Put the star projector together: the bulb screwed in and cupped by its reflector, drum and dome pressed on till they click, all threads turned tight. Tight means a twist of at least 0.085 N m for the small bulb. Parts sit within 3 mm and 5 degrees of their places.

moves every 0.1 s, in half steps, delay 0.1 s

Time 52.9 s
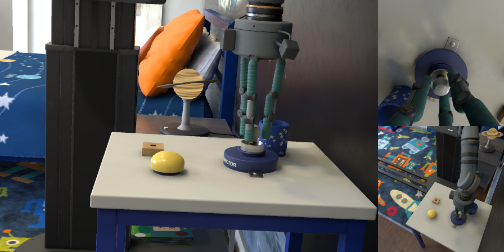C514 R530565496500600500467500406032e506460540

R501500498500392500500
R500498500500390500500
R500500500500388500500
R500500500500390500500
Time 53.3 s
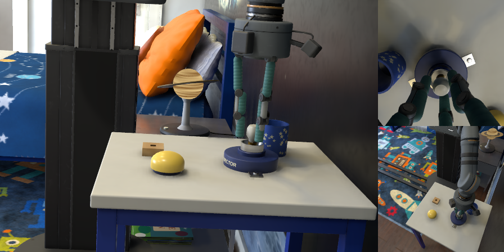C514 R530565495500600500545500411032e506457537

R500500500500388500500
R500500500500388500500e499494495
R500500500500390500500
R500500500500390500500
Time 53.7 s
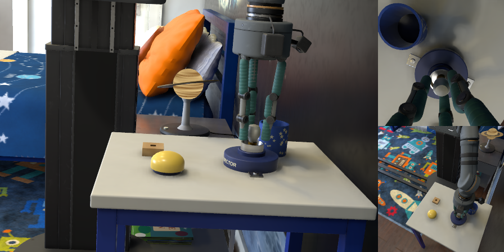C514 R530565495500600500597500475032e506455535

R500500500500390500500
R500500500500390500500
R500500500500390500500
R500500500500390500500
